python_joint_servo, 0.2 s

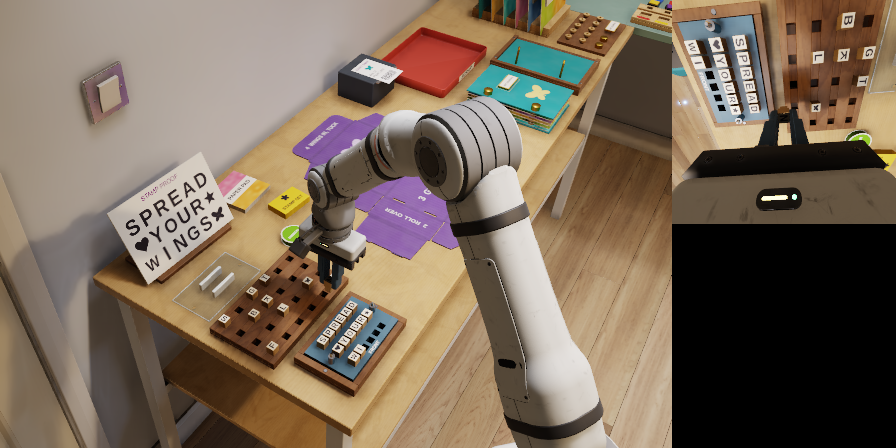R joints 27 36 102 1 42 -118, 543 -246 79, 1 0 -100, 100 0 1, 15. Torso joints 478. Base. Camera 99 466 993, 38 -63 -68, -84 -54 2
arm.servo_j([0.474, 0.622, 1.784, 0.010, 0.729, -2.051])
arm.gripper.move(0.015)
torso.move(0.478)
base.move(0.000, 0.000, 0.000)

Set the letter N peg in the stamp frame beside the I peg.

arm.servo_j([0.476, 0.495, 1.998, 0.011, 0.646, -2.054])
arm.gripper.move(0.000)
